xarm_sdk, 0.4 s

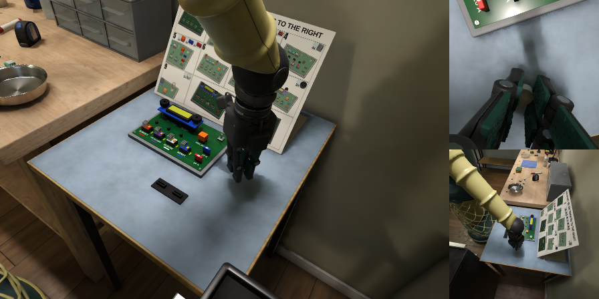R 783 -317 54, 0 1 -100, 96 -28 0, 13. Base. Camera 474 -585 494, 50 52 -70, 77 -63 9
arm.set_servo_cartesian([783.4, -317.4, 54.2, -179.9, -0.6, 73.7])
arm.set_gripper_position(102)
base.move(0.0, 0.0, 0.0)

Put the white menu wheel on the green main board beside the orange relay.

arm.set_servo_cartesian([823.7, -217.4, 66.6, -179.3, -0.1, 52.4])
arm.set_gripper_position(50)
base.move(-0.1, 0.0, 0.0)
